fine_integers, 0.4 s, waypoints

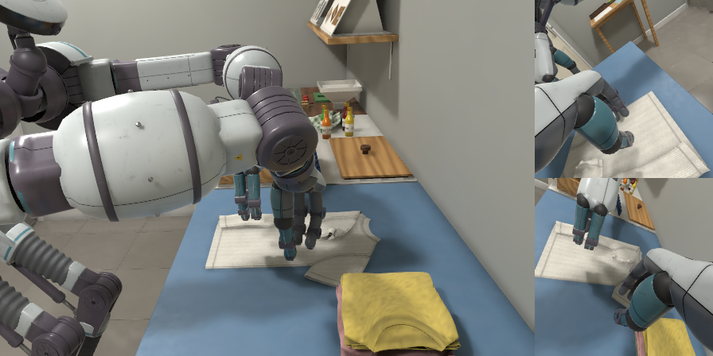R 818 -276 101, -4 -4 -100, 28 96 -5, 29, tips 21 33 153, 30 82 155, 6 82 155. L 702 -117 88, -1 1 -100, -13 99 1, 30, tips 21 -33 153, 30 -83 155, 6 -84 154. Base. Camera 911 -921 479, -19 91 -37, 98 19 -5
81834,-27554,10144,-4343,-30803,645,2867,2110,3323,15316,3002,8242,15499,582,8218,15491,70240,-11726,8824,1997,-31247,-93,3043,2120,-3277,15300,2973,-8346,15466,583,-8376,15445,0,0,0

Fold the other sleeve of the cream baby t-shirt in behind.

87031,-24403,6823,-5708,-30676,653,2801,2131,3361,15393,3000,8250,15498,584,8225,15488,65474,-18200,5643,2409,-31200,-340,3058,2133,-3213,15304,2971,-8352,15464,586,-8363,15442,-1,1,0
